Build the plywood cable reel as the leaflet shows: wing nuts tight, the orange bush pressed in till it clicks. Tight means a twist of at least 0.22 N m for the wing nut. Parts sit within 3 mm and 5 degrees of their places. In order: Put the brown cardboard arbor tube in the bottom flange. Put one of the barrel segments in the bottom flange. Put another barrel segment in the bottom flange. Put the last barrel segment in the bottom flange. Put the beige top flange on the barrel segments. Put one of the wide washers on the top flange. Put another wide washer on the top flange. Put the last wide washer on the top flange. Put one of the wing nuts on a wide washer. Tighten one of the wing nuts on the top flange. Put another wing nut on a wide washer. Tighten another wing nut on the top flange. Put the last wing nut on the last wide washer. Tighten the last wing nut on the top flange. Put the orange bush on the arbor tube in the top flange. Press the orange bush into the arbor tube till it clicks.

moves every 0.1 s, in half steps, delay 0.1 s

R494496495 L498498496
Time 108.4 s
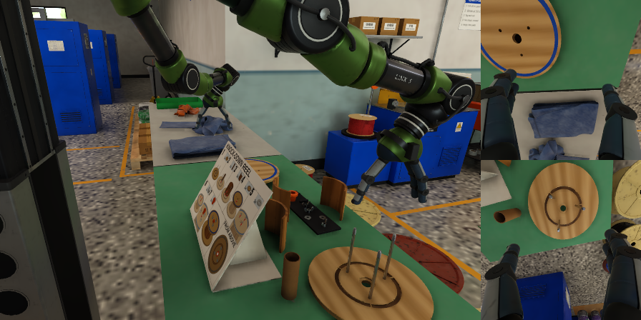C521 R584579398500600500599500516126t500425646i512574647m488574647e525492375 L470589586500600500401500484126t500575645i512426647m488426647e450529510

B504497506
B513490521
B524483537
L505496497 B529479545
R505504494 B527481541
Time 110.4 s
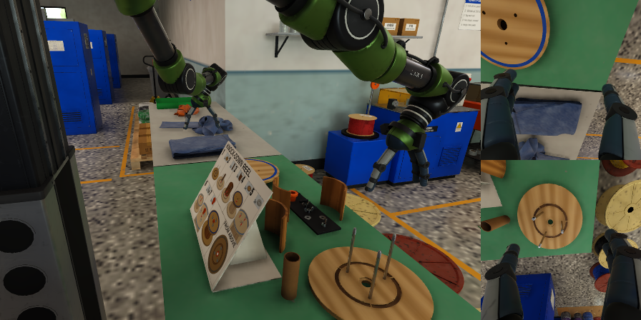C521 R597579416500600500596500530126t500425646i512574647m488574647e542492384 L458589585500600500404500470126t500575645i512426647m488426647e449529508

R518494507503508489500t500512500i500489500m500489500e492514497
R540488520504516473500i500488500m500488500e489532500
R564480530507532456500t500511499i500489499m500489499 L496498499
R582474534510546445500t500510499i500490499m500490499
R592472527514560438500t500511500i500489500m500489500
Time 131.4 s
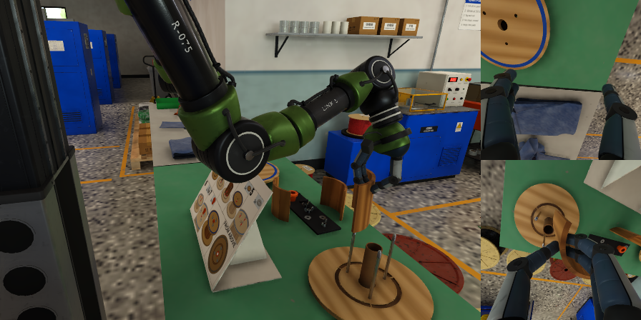C521 R582576400493599512438486577002t500491644i512510646m488510646e503539365 L458589585500600500404500470126t500575645i512426647m488426647e449529508

R613548370503554503500i500475486m500475486
R596586387503546503500
R564626422501532501500
R528652460
R492656500
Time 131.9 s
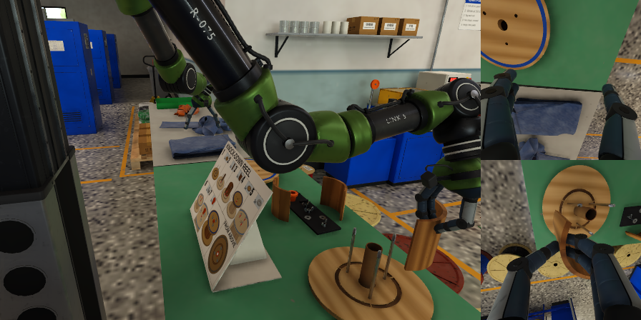C521 R602587378494599516465483592002t500491644i512510646m488510646e515533361 L458589585500600500404500470126t500575645i512426647m488426647e449529508

R465640530
R445608550
R438574557
R449542545
R468522527501500499500
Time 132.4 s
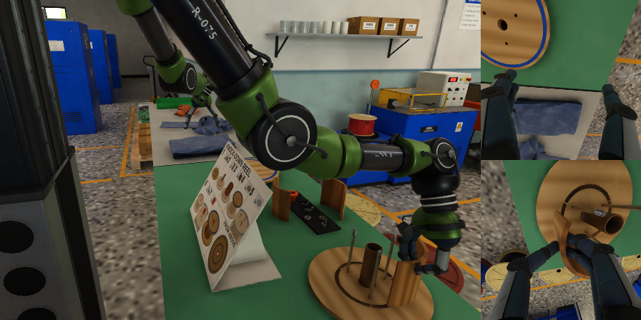C521 R596613383495599515468484593002t500491644i512510646m488510646e514533363 L458589585500600500404500470126t500575645i512426647m488426647e449529508

hold
R494502503t500526485
hold
hold
hold
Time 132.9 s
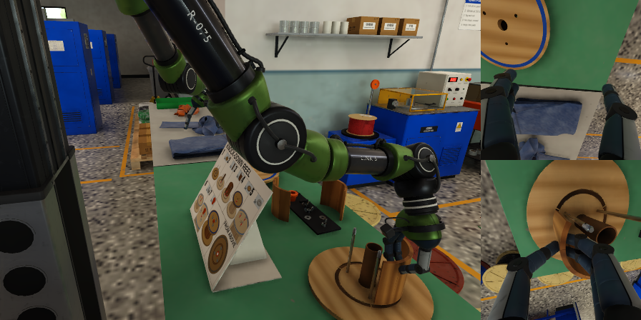C521 R593616387496599516468484593002t500491644i512510646m488510646e511535364 L458589585500600500404500470126t500575645i512426647m488426647e449529508

hold
R497498497
hold
R496498496
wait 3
R497500500
